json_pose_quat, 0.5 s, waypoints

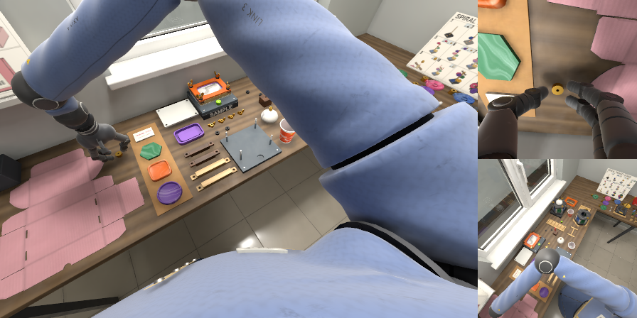R 661 396 45, 23 10 -97, -39 92 0, 32, tips 0 -28 176, 15 26 178, -15 26 178. Base. Camera 126 -13 649, 55 -11 -83, -19 -98 0
{"arm": {"position": [0.661, 0.396, 0.045], "rotation": [0.121, -0.195, 0.973, 0.026], "gripper": 0.032, "thumb": [0.000, -0.028, 0.176], "index": [0.015, 0.026, 0.178], "middle": [-0.015, 0.026, 0.178]}, "base": [0.000, 0.000, 0.000]}

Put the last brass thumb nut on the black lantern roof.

{"arm": {"position": [0.661, 0.394, 0.046]}, "base": [0.000, 0.000, -0.001]}
